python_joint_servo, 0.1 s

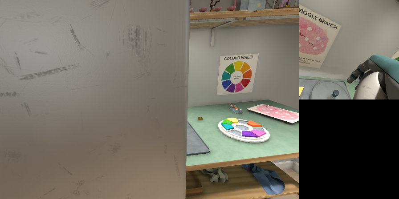R joints 32 20 142 -34 17, 471 -225 245, 34 0 -94, 68 -69 24, 35, tips 15 12 125, 15 81 125, 7 44 74. Torso joints 744. Base. Camera -222 -72 406, 93 -19 -31, -22 -97 -6
arm.servo_j([0.553, 0.342, 2.470, -0.589, 0.298])
arm.gripper.move(0.035)
arm.move_thumb(0.015, 0.012, 0.125)
arm.move_index(0.015, 0.081, 0.125)
arm.move_middle(0.007, 0.044, 0.074)
torso.move(0.744)
base.move(0.000, 0.000, 0.000)

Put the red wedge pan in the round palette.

base.move(0.000, 0.000, -0.066)
